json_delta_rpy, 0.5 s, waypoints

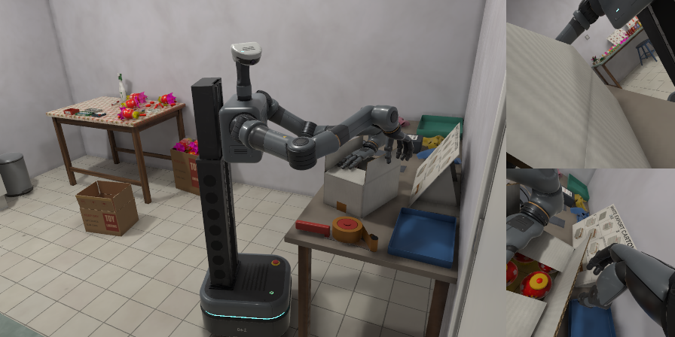R 656 -145 235, -1 0 -100, 75 66 -1, 50, tips 17 13 123, 27 80 125, 6 80 125, -16 81 121. L 509 -23 107, -28 -36 -89, 55 70 -46, 61, tips 24 -70 90, 33 -142 97, 6 -153 101, -22 -147 94. Base. Camera 325 -1571 820, -15 90 -40, 99 14 -5

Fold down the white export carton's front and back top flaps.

{"right": {"position": {"x": 5.1, "y": 6.8, "z": -2.0}, "rotation": {"roll": 0.0, "pitch": -0.2, "yaw": 0.1}, "thumb": {"thumb_x": 0.3, "thumb_y": 0.5, "thumb_z": 0.2}, "index": {"index_x": 0.2, "index_y": 0.1, "index_z": -0.7}, "middle": {"middle_x": 0.0, "middle_y": -1.3, "middle_z": -0.3}, "ring": {"ring_x": -0.4, "ring_y": 0.8, "ring_z": 0.0}}, "left": {"position": {"x": -2.0, "y": -0.3, "z": -12.0}, "rotation": {"roll": -0.6, "pitch": 0.8, "yaw": 0.1}, "grip": 0.66, "thumb": {"thumb_x": 0.5, "thumb_y": 1.0, "thumb_z": 1.1}, "index": {"index_x": 0.2, "index_y": 1.9, "index_z": 1.9}, "middle": {"middle_x": 0.0, "middle_y": -0.9, "middle_z": -0.8}, "ring": {"ring_x": 0.1, "ring_y": -0.1, "ring_z": 0.1}}}
